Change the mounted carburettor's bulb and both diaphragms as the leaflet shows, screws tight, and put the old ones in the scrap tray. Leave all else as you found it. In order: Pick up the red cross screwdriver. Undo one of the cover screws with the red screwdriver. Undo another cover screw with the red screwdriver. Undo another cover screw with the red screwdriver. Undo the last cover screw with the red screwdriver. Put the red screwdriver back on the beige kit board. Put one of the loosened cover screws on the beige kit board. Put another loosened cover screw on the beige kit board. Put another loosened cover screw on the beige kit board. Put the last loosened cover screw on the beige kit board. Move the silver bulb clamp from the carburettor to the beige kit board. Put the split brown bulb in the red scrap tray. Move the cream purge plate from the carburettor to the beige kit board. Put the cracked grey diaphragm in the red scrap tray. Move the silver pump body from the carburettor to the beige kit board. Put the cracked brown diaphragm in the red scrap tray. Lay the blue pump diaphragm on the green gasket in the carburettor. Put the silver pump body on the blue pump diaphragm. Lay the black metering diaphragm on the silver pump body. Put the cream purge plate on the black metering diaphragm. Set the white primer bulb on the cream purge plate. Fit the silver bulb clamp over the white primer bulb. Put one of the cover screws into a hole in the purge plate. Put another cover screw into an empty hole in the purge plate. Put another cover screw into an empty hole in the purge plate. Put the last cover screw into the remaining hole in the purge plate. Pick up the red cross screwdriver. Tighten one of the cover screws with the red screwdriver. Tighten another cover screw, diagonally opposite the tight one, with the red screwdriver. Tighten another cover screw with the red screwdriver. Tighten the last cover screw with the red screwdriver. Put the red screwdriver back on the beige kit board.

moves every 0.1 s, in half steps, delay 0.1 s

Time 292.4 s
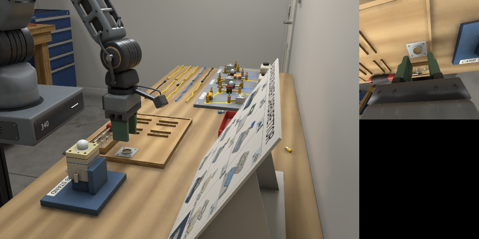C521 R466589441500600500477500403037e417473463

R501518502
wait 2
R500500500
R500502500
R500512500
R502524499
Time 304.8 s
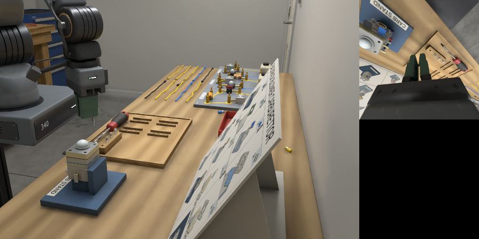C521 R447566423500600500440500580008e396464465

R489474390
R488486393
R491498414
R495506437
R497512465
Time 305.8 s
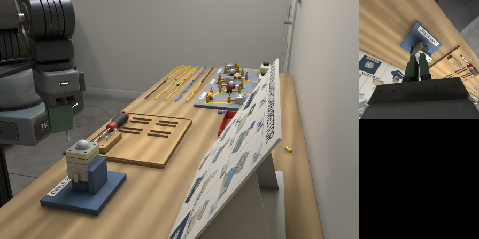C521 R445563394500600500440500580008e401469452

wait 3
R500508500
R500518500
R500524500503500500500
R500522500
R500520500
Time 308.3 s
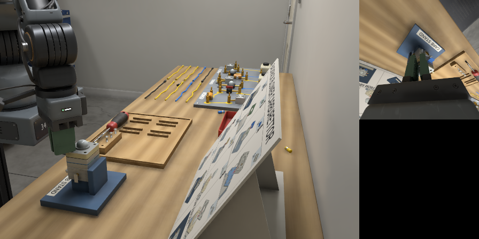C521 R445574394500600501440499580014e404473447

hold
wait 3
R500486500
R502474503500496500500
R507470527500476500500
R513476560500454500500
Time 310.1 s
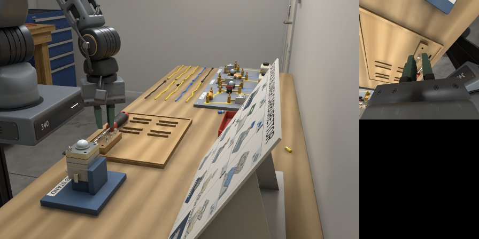C521 R454583444500600500410500457016e407467467

R500518503
R500506500
hold
hold
R500510500
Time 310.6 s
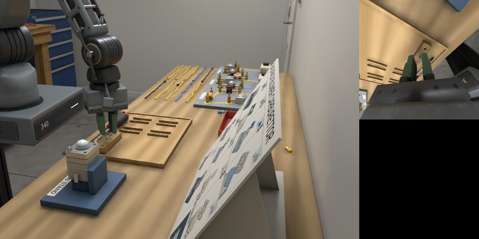C521 R454586445500600500411500455016e409468466

R499522498500502500500
R499528498
R500524500
R500514500
hold
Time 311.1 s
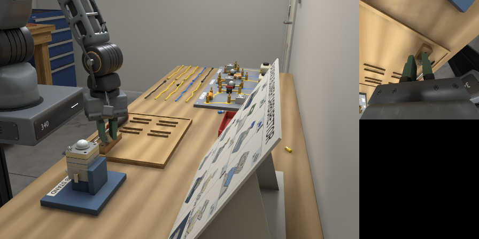C521 R454592445500600500410500455016e413470464

hold
hold
R500500500500500500497
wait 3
R500500500500500500497
hold
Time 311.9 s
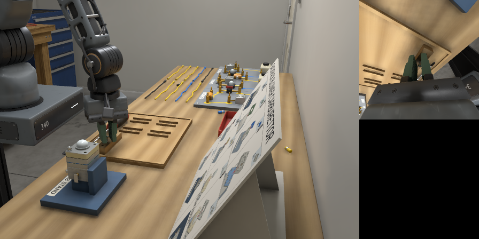C521 R454592445500600500411500455010e413470464

R500500500500500500497
hold
hold
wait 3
R500486500
R500468500
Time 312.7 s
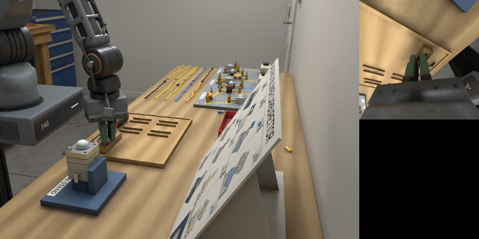C521 R454592445500600500411500455008e412470464

R499446498
R500432493
R503428466
R504432436
R504432409
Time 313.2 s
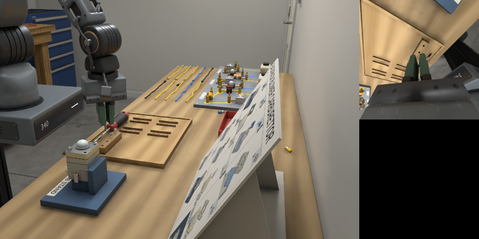C521 R454576440500600500411500455008e402465468

R502432396
R503444386
R505460382
R506476376
R504488377
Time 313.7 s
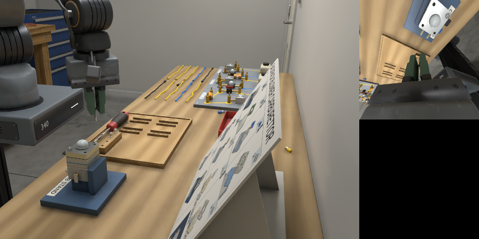C521 R456561411500600501411500455008e403468458

R503498397500498500500
R503504424
R503512459
R502516482
R499514496
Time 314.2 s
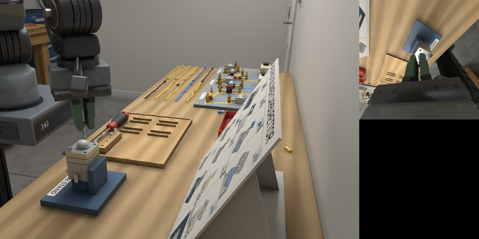C521 R456562391500600501411500454008e407474447

R500506500
hold
hold
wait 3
R500508500
R500516500500500503500
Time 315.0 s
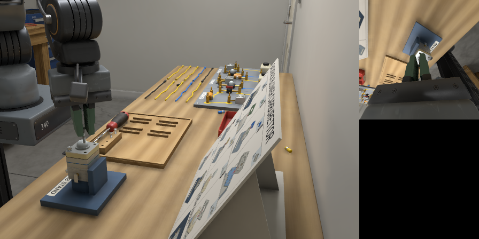C521 R456563391500600500411500455008e407474447

R500524500501500504500
R502524499
R500520500
R500514500498500501500
R500510500
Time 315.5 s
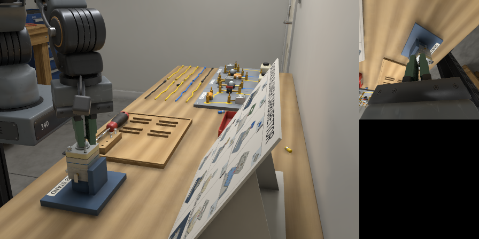C521 R457569391498600501411499455008e409476445

R500504500
hold
hold
hold
R500510500
R498520501
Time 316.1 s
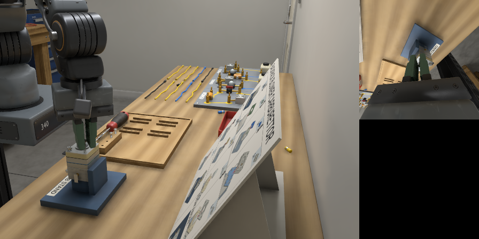C521 R457570391498600500411498455008e410476445

R498524501
R500522500
R500514500
hold
hold
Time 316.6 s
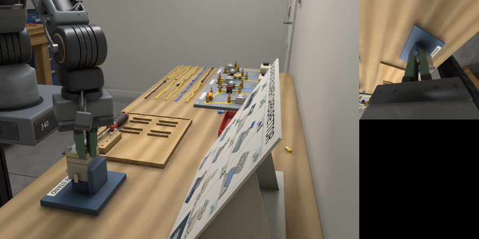C521 R456574391498600500411498455008e411478444

R500500500500500500508
hold
hold
hold
hold
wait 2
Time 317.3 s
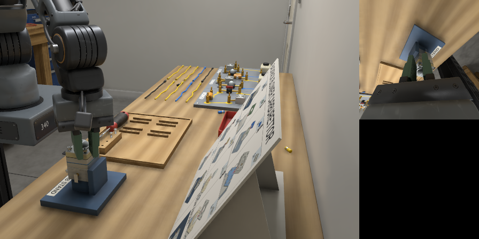C521 R456575391498600500411498455016e411478444

hold
R500488500
R501476504500498500500
R501470522502486499500
R502474545502468499500
R504484578502444499500
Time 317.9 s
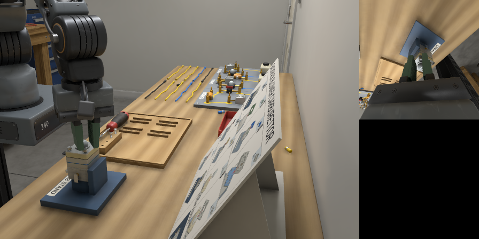C521 R456569395498600501416499445016e409474448

R504494607502426499500
R505504619502418499500
R505510619502416499500
R504520617502416499500
R504528617502418499500
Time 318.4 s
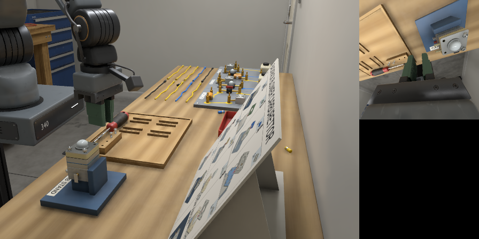C521 R457571425499600500473500404016e404467462

R504532617502418499500
R505534614502420499500
R504536610502422499500
R504534603502426499500
R503532581502442499500
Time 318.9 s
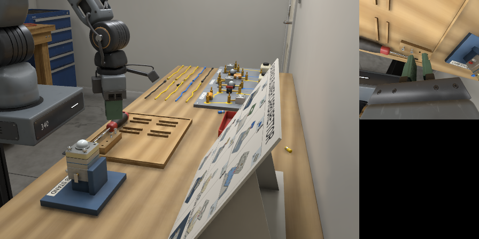C521 R458580454500600499544500410016e405466472

R504528554502462499500
R502526528502480499500
R501524512
R500516503
hold
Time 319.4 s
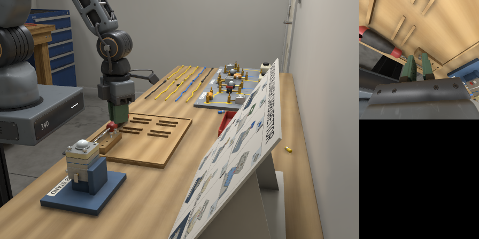C521 R458586462500600500560500420016e410467473

hold
hold
R500510500
R500522500
R500528500
R500524500
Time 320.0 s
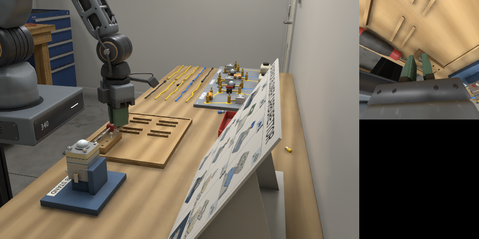C521 R458589462500600500559500420016e413469472

R500514500
hold
hold
hold
R499500498500500500497
hold
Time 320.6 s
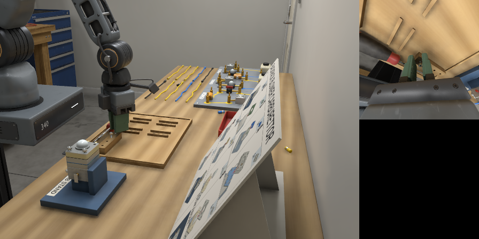C521 R458592462500600500559500420016e415470472

R500500500
R500500500500500500497
hold
R500500500500500500497
hold
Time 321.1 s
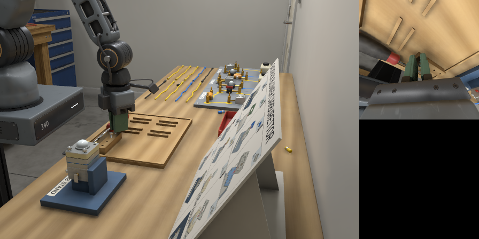C521 R458592462501600500559500420009e415470472

hold
hold
hold
R500484500
R500468500
R500446497
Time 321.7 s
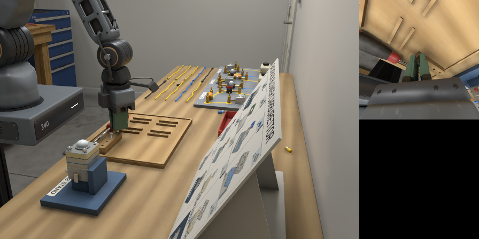C521 R458588462501600500559500420008e412468473

R500434490
R501434460
R500446427
R502452396
R502452381
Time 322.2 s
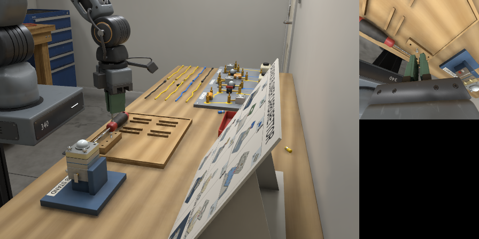C521 R458573448501600500559500420008e401464471

R503450373
R502452367
R502458371
R500470382
R502484403
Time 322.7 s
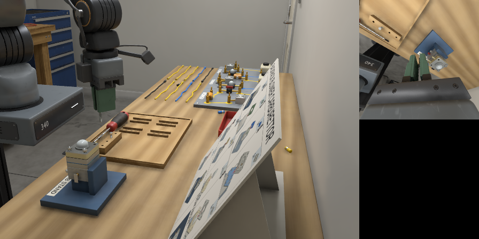C521 R459561416501600501559500420008e403467461

R501496426
R502508457
R501516480
R501514494
hold
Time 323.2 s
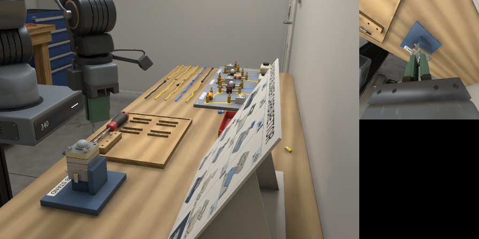C521 R459563405500600500560500420008e406470455

hold
hold
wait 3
R500508500
R500518500498500501500
R500524500
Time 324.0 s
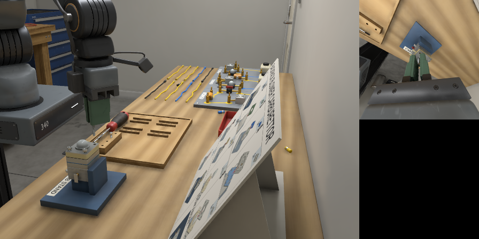C521 R459565405500600500559499420008e407470454

R502522499497500502500
R500520497
R500516500
hold
R500502500
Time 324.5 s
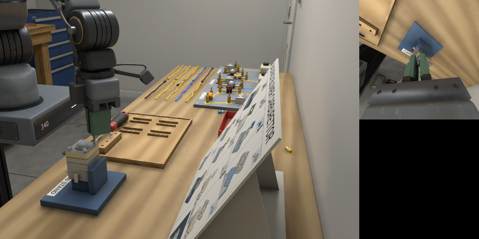C521 R460569405499600498559499420008e408472453

hold
hold
R500510500
R498520501
R498524501
R500522500
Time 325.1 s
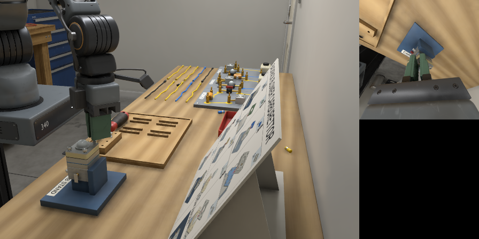C521 R459573405499600498559499420008e409473452

R500514500
hold
hold
R502500499500500500508
hold
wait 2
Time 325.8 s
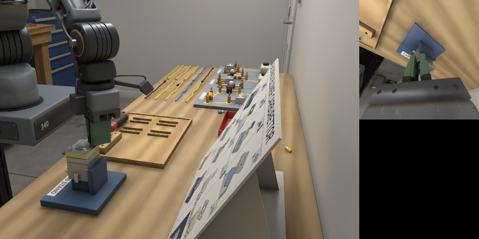C521 R459575405499600498559499420008e410473451

hold
hold
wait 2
R500486500
R499472506500496500500
R496468530502478499500
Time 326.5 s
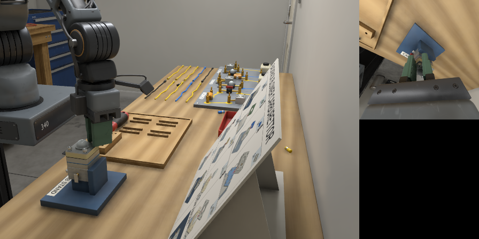C521 R459573405499600498560499420016e409472452

R494478558503456500500
R489494586501432502500
R487512607501416502500
R485530621502406499500
R487540627503402500500
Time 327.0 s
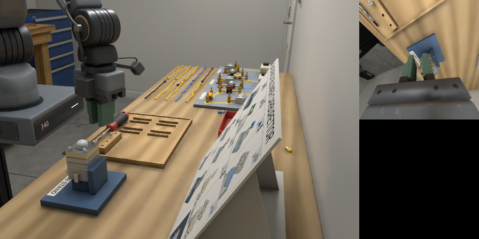C521 R457571425499600499593500462016e403466464

R487542624503404500500
R487542617503410500500
R488538591502428499500
R492534565502448499500
R495530535502472499500
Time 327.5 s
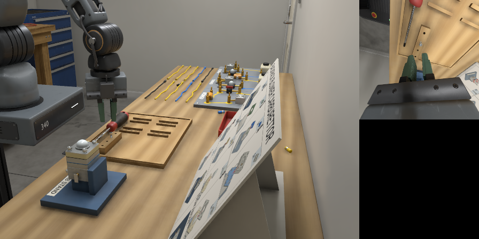C521 R453581453500600499593500537016e404465472

R499528516503490500500
R500518503
hold
hold
hold
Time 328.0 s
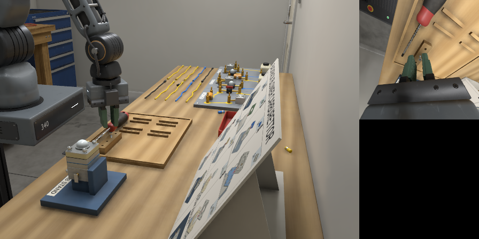C521 R453586457500600500589500545016e407466471

R502510499
R500520500
R500526500
R500526500
hold
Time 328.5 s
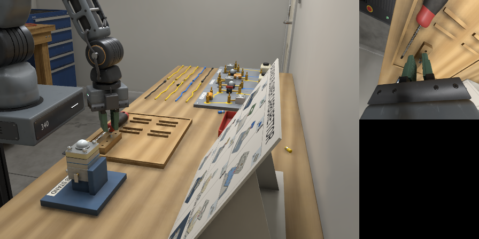C521 R453590457500600500589500545016e411468470

R499506498
hold
R500500500
hold
hold
hold
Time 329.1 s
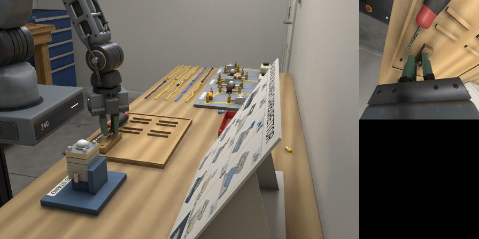C521 R453592456500600500589500545016e412469469

hold
R501500502
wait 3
R500500500500500500497
hold
hold
R500498500500500500497
R500498500500500500497
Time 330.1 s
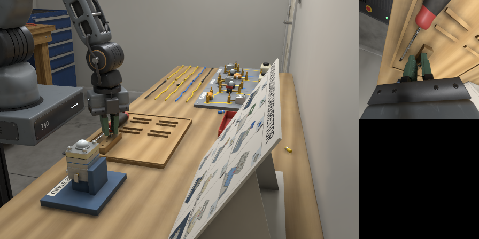C521 R453592457500600500589500545012e412469470

R500500500500500500497
hold
R499500498500500500497
hold
hold
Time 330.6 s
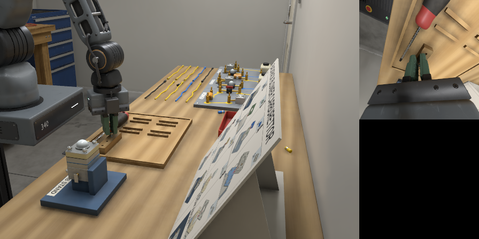C521 R453591456500600500589500545008e412469470

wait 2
R500488500
R500474500
R500452500
R500438493
R497438468
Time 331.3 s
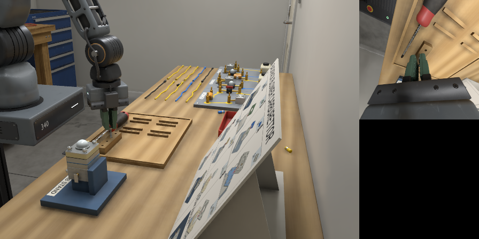C521 R453584456500600500589500545008e404465472

R493446439
R491450414
R491446396
R487444384
R488446382
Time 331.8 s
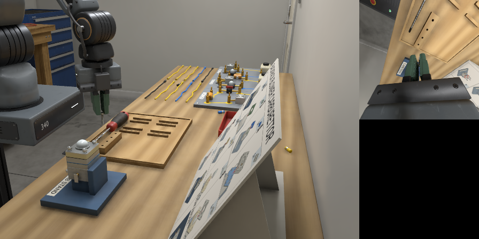C521 R451569437500600501589499545008e396463469

R487454387
R490468402
R492484420
R495498440500498500500
R497508465
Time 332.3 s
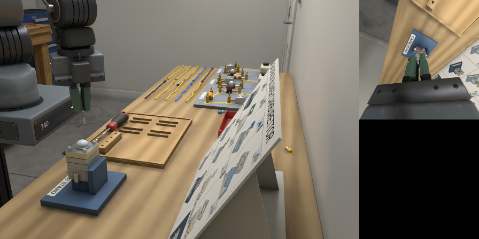C521 R448560411500600501589500545008e398466461

R500514486
R499512496
hold
hold
hold
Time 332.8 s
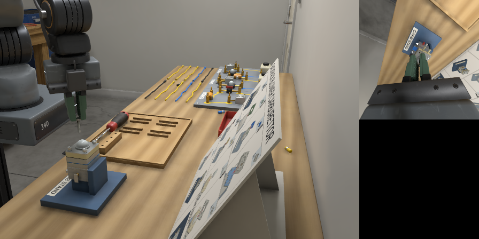C521 R448563408500600501589499545008e399466459

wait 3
R501508502497500500500
R501518502
R500522500
R502522499499500498500
R500520500
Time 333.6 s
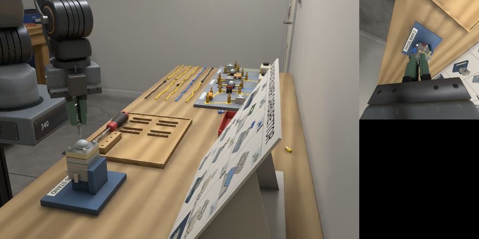C521 R448566408501600499589500545008e400467458

R500518500
R500510500
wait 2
R500502500
hold
R501500502
R502500503
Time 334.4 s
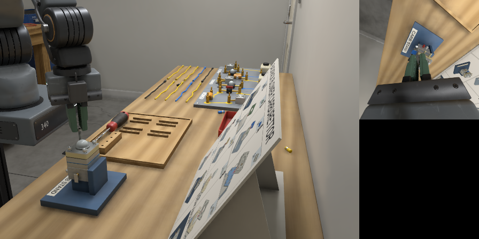C521 R448568408501600499589499545008e401467457

hold
R500502503
R497502502
R496502501
R498500497
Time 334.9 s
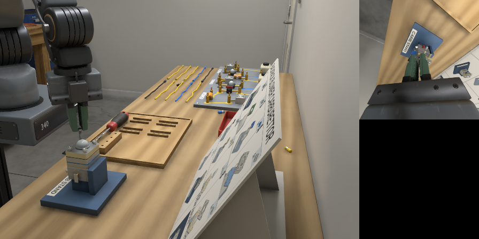C521 R448569408501600499589500545008e401467457

R499500496
R501500494
R502500496
R504500499
hold
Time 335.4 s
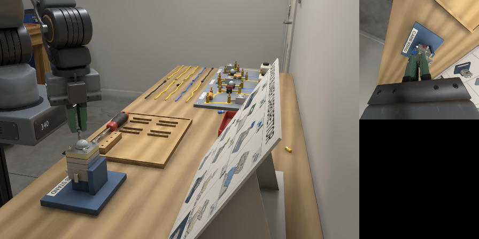C521 R448569407501600499589499545008e401468457

R504500502
R502500503
R500500503
R498502501
R497502500
